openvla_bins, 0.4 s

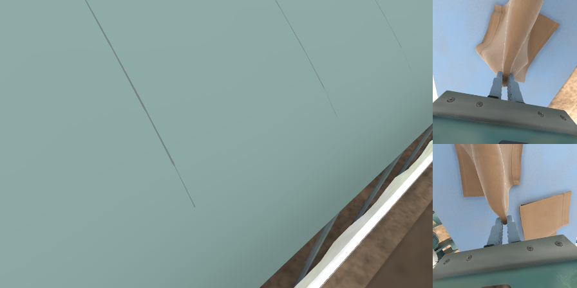R 82 -125 1417, 11 79 61, 62 42 -66, 11. L 263 -220 1529, 6 82 58, -63 -41 65, 12. Base. Camera 1065, 2 -75 -66

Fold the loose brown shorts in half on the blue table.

128 122 123 125 128 128 20 128 122 123 126 128 127 19 128 128 128
